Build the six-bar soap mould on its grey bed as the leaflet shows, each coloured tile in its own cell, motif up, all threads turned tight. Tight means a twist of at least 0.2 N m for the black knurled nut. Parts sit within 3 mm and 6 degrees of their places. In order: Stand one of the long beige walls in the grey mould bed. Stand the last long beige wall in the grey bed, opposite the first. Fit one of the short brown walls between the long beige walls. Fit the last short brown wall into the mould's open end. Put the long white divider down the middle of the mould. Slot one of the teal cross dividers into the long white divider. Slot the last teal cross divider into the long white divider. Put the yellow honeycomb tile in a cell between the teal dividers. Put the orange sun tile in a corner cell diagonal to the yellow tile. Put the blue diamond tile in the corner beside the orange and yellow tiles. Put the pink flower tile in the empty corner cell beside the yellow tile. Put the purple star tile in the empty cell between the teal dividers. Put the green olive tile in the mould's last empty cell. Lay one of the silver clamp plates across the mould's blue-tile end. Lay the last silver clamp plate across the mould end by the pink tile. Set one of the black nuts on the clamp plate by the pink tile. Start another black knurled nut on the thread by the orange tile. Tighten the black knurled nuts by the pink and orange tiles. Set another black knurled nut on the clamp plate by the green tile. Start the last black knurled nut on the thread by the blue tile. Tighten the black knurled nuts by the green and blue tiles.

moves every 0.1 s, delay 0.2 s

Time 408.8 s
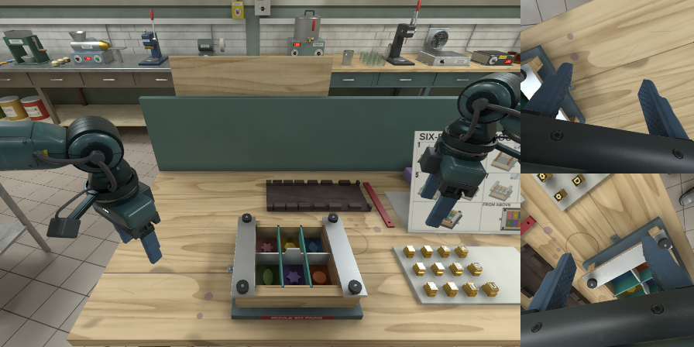C536 R579586333500600501461501408070e619543271 L441596322501600499417501556070e381523281 E500536

R501500499 L499500500
hold
hold
hold
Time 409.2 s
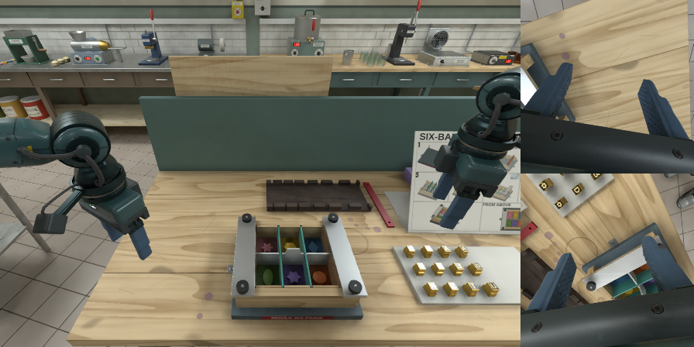C536 R582584331500600500461500408070e620542268 L438595322500600500415501553070e379523279 E500536

hold
hold
hold
hold
